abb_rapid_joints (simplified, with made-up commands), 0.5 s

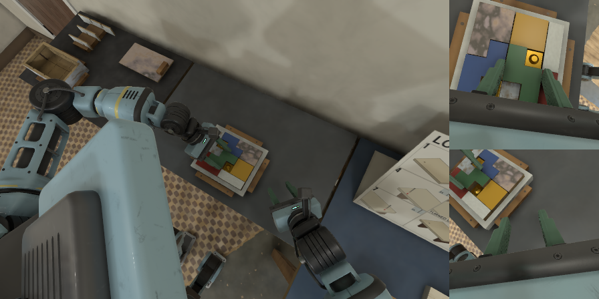R joints 127 70 -106 130 -107 36 16, 487 -194 100, 45 55 -71, 77 -63 0, 44. L joints 119 34 -101 104 -77 43 -30, 495 13 45, -1 -63 -78, -100 0 1, 58. Torso joints 325. Base. Camera 370 -159 746, 21 24 -95, 52 -85 -10
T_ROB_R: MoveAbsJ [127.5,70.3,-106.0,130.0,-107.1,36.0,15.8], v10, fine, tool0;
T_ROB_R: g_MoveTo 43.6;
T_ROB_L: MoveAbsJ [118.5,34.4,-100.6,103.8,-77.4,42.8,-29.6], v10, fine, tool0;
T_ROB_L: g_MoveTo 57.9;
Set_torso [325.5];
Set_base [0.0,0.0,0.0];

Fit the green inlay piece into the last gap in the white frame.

T_ROB_L: MoveAbsJ [118.1,34.4,-100.8,103.8,-77.9,42.4,-29.6], v10, fine, tool0;
T_ROB_L: g_MoveTo 73.4;
Set_base [0.0,0.1,0.0];
